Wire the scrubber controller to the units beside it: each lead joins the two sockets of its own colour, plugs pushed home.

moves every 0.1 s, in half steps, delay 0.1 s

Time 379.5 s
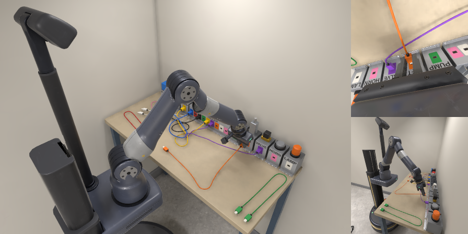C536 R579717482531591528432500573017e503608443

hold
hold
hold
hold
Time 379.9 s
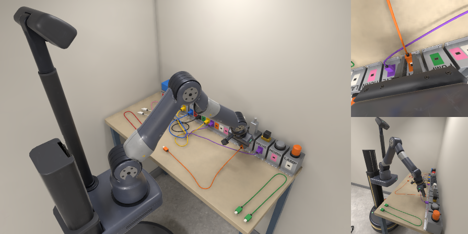C536 R579718482531591529432500573017e503609443

hold
hold
R496498498
hold
R497498500
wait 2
R505500503
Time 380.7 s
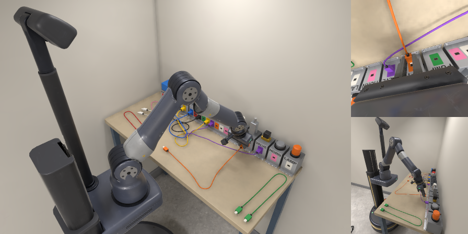C536 R579718482531591529432500573017e503609443

R509502508500500497500
R511502509
R509498508
R508498506
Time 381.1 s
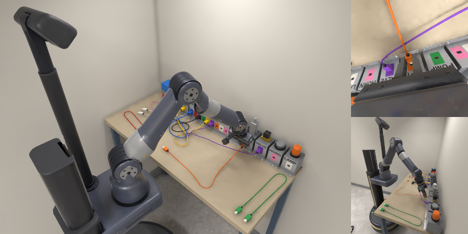C536 R582719484532590529432501573017e504610444

R504498505
R505498506
R508498506
R509498508
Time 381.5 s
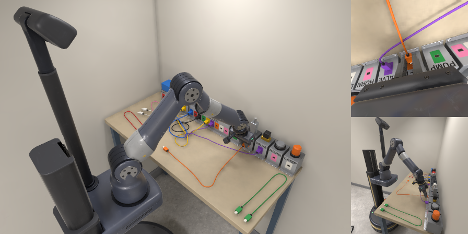C536 R583719485532591529432501573017e505611445

R512500511
R515500514
R517500517
R515500514
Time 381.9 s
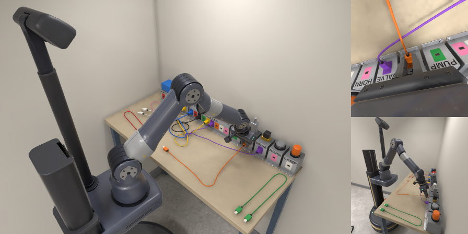C536 R584719487531591528432500573017e506612446

hold
R505500506
R501500502
R499500498
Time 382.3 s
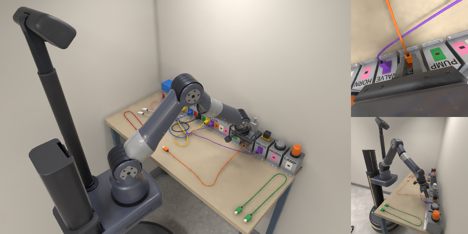C536 R584719487531591528432501573017e506612446

R497498497
hold
R496498498
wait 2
R496498498500500500510
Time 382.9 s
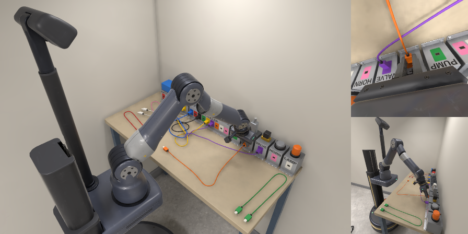C536 R584719487532590529432501573017e505612445

R496498498500500500506
hold
hold
R499492496
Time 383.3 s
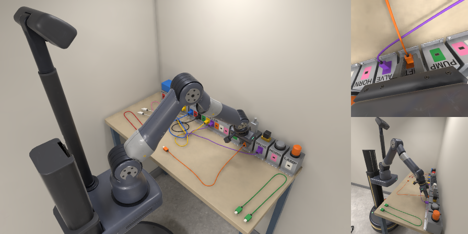C536 R584719487532590529432501573023e505612445

R493482492
R478470490500494500500
R455460489500484500500
R425460494501472502509
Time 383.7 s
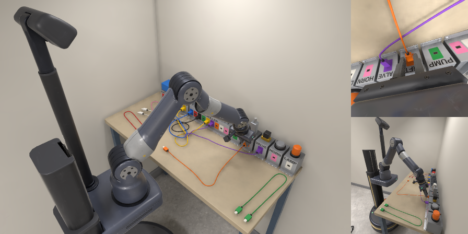C536 R581714485531590530430501571023e501607443

R394470500500458503500
R381482506498448501500
R381486506500444500500
R385490505501442502500
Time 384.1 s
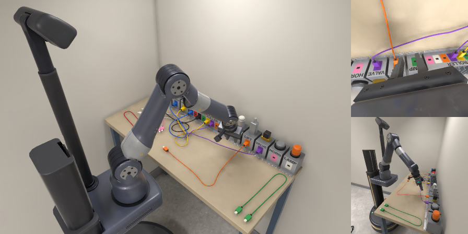C536 R559709486520590538411501545032e489598439

R385496505500438503500
R381500506500440503500
R375504506500440503500
R371506504500442500500
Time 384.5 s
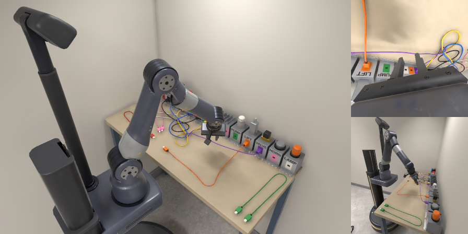C536 R533708487501591543400500503032e480593438

R372510503500446500500
R371512501500448503500
R374514502500450503500
R384514501500456500500
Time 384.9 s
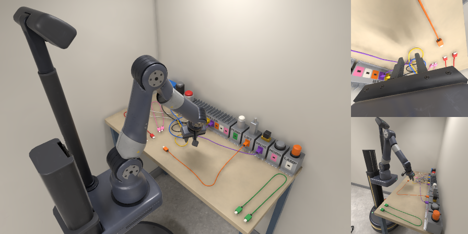C536 R506711488485591539407500463032e472590438

R397514500500462500500
R421512500500472503500
R449508499500480503500
R475504498500488500500
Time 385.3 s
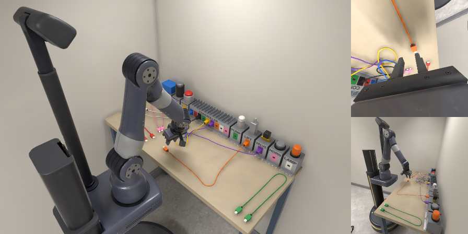C536 R486714489475591534419500441032e467589440

R490500498500496500500
hold
hold
hold
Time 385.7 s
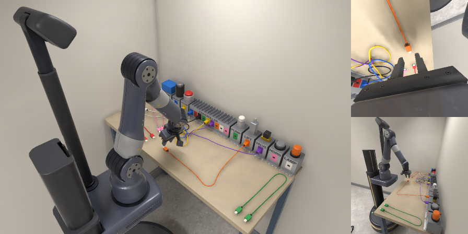C536 R483714489474591533421500438032e467589440

hold
R502500499
R503500500
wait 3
R497510503
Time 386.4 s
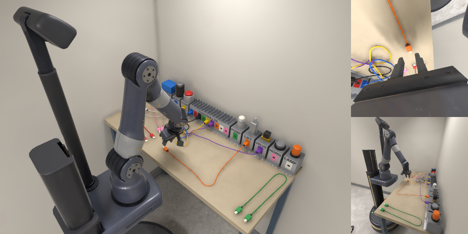C536 R484714489474591533421500438032e467589440

R494524505
R491540511
R489548512500498500500
R494544508
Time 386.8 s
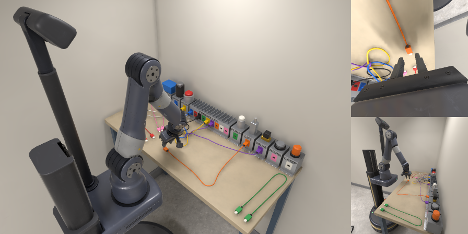C536 R482720491474591533421500438032e472592447

R497534503
R499524498
R499516498
hold
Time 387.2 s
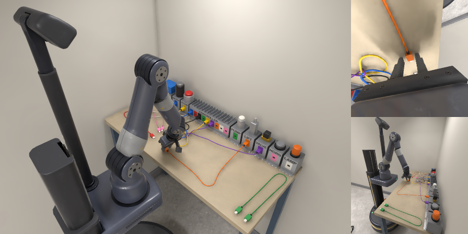C536 R482728492474591533422500438032e476596452

hold
hold
R500500497500500500468
hold
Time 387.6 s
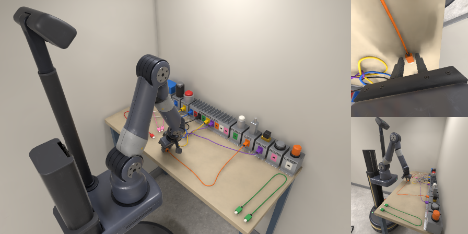C536 R482728492474591533422500438031e477596452

hold
hold
hold
hold
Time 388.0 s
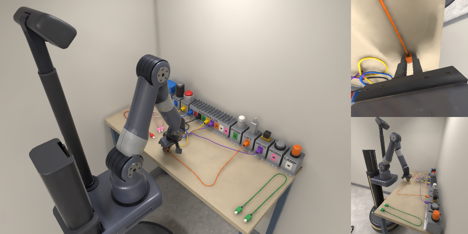C536 R482728492474591533422500438017e477596452

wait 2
R500486500
R500470500
R502446499
R506428500500504500500
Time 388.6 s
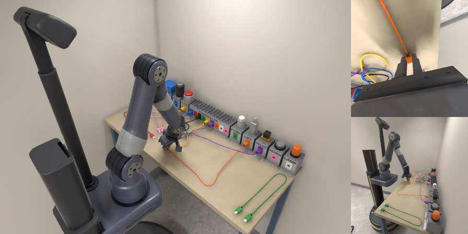C536 R482722492474591533422500438017e472592448

R524430509500518500500
R543444518500534500500
R563458527500548500500
R579468532500558500500
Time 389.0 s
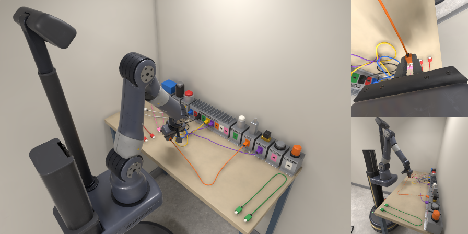C536 R490709495482591538410500457017e465588439

R581480532500560500500
R581486532502562499500
R580490534502562499500
R581494532502562499500
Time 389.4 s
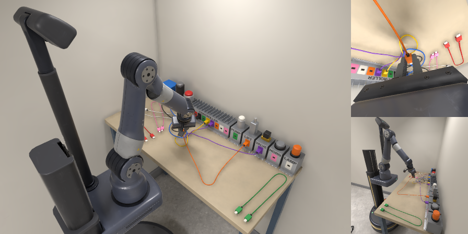C536 R508706503500591542400500502017e467589441

R581500532499562498500
R581504532499562498500
R579510532502562499500
R579518532502560499500
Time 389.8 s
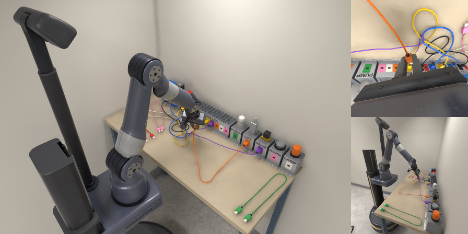C536 R526707510519591537411500546017e473593447

R581526532500552500500
R584534533500542500500
R565536526502528499500
R540536518502516499500
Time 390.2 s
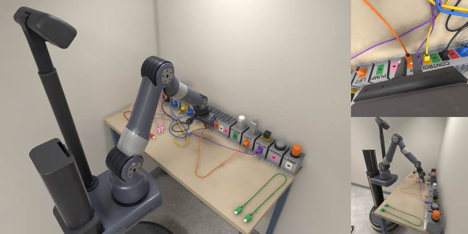C536 R542714517529591530429500571017e482601457

R521530511500508500500
R511524506
R504514502
hold
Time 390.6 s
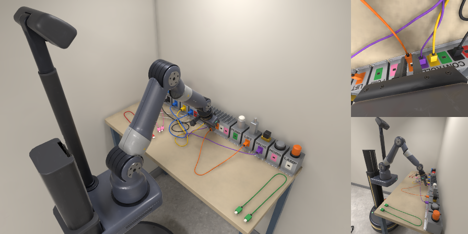C536 R546719519530591528432500573017e486605461

R499498498
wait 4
R497496497
hold
hold
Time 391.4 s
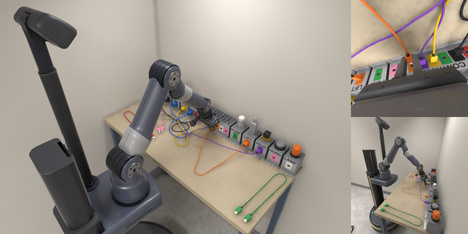C536 R545719519530591529432500573017e486605461

hold
R505498503502500499500
R509498508502502499500
R509498508
R508498506
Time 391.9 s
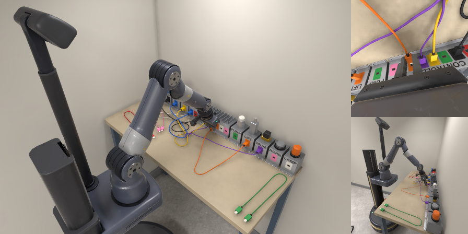C536 R547719520531591529432500574017e486606462

R507498505
R507500505
R507500505
R507498505
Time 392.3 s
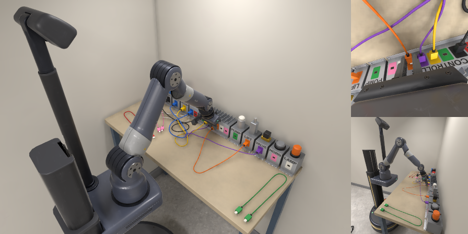C536 R548719521531591529432500574017e487607463

R509496508
R514496509
R518498514
R519498515
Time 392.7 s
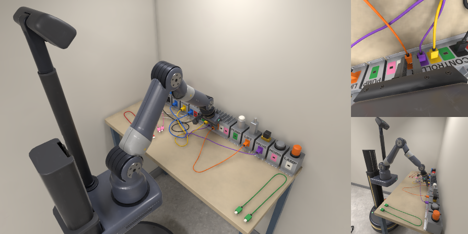C536 R549719522530591528432500574017e488608463

R519498515
R517498514
R511498509
R502498499
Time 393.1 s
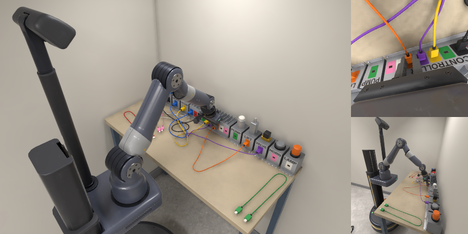C536 R550719523530591528432500574017e489608464

R497498497
R496498495
hold
hold
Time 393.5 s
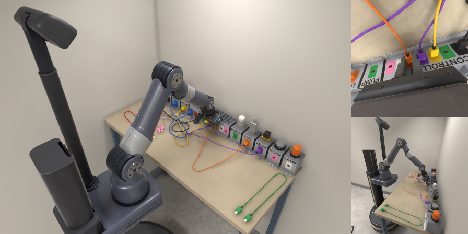C536 R550719523531590529432500574017e488608463

hold
R496496495500500500510
R496496495500500500506
hold
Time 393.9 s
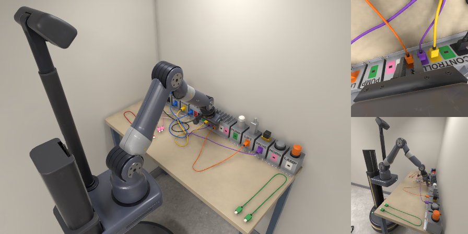C536 R550719522531590529432500574023e488607463

hold
R499492496
R493480492
R493470480500506500500
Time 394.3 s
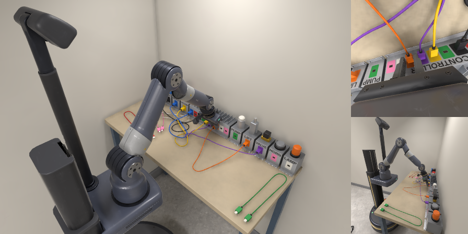C536 R549717522531590529432500574023e487606462

R494464463500518500500
R501464441500536500509
R510474417500552500500
R519484403500560500500
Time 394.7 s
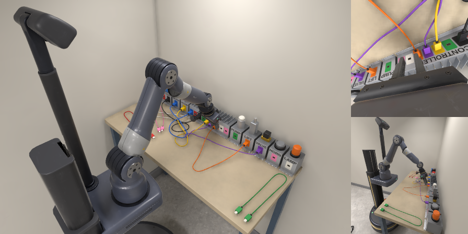C536 R550710510537590521452500588032e482600456

R520490405500562500500
R520492408500564500500
R519492409499564498500
R517494410499564498500
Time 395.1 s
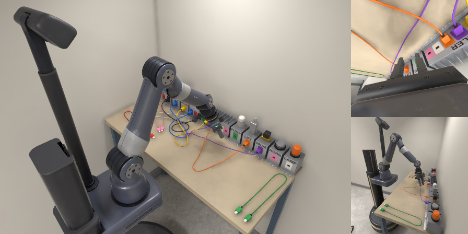C536 R554709490543590501498500600032e482597451

R514494419500562500500
R512494420500564500500
R512496423500564500500
R512498420500562500500
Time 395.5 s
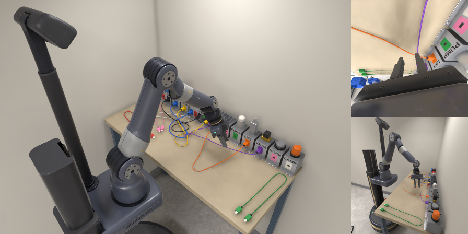C536 R557708473538591482543499590032e484597448

R513498417498562501500
R513500414497564500500
R511502413499564498500
R510502411499562498500
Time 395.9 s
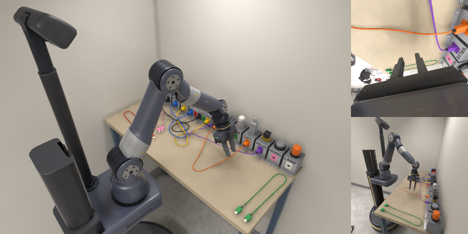C536 R559708455526591466579500561032e489599444

R510502409500562500500
R510504411500562500500
R512504410500562500500
R512506407500562500500
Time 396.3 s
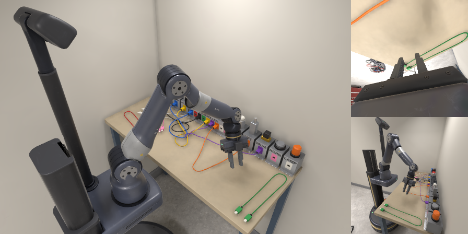C536 R562709435507591459598500518032e496602438

R512508407499562498500
R512508404499564498500
R514508403500562500500
R512510402500562500500
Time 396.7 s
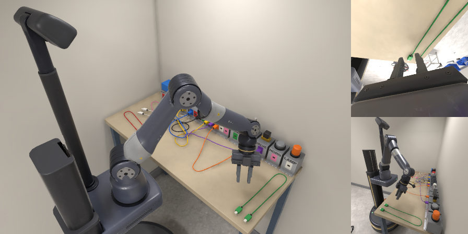C536 R564711415488591460596500471032e505607429

R512512404498562501500
R511512416497558500500
R509510428499552498500
R506506447500540500500
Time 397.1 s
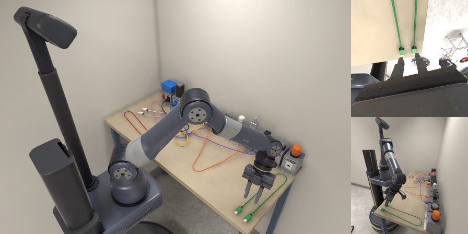C536 R567713396472591469574500433032e513614418

R505502466500526500500
R503502482499514498500
hold
hold
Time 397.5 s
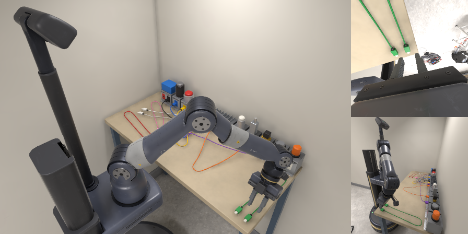C536 R568714391468591473565500424032e515617414

hold
R498498501500500500500
R497500500
R493508498
R489520496
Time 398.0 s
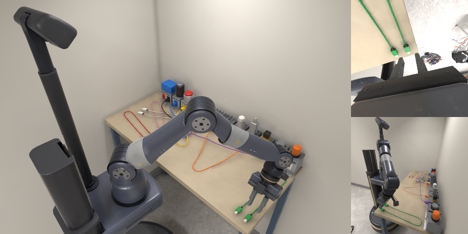C536 R568714391468591473565500424032e515617414

R482536495500502500500
R481548493
R485544495500502500500
R493534498
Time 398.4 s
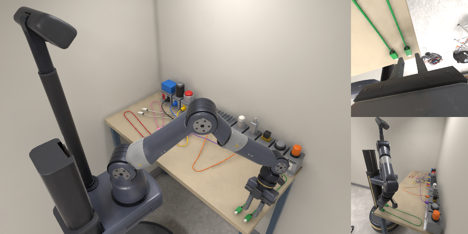C536 R565723390468591473564500423032e517620413

R497524500
R498516501
hold
hold
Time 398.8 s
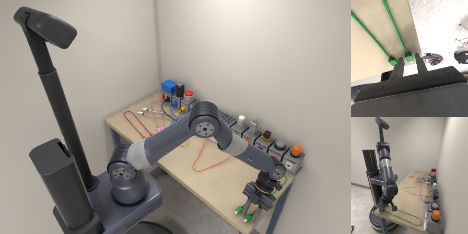C536 R564728390467591473564500423032e518621413

R499498498500500500468
hold
hold
hold
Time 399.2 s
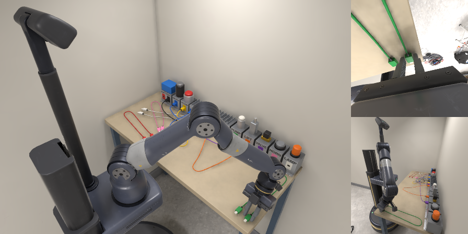C536 R564728390467591473564500423018e518622413

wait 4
R498500501
hold
hold
R498486501
R498470501
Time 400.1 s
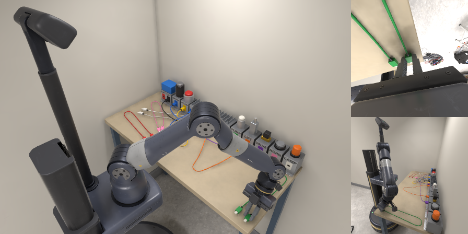C536 R564727390467591473564500423017e518621413

R498444501
R498426504500498500500
R492426521500486500500
R486440542500470500500
